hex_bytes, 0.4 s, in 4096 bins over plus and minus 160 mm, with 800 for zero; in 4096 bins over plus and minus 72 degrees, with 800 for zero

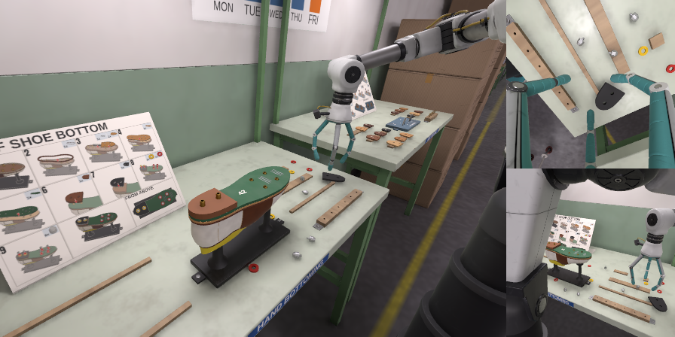R 285 375 820, 0 100 0, 23 0 97, 82, tips 0 -48 199, 41 24 200, -41 24 199. Base. Camera 482, 2 45 89, 100 -5 0

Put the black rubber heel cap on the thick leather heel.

6C6AA9A387FB8075B487A800800800800800800800800800800800800
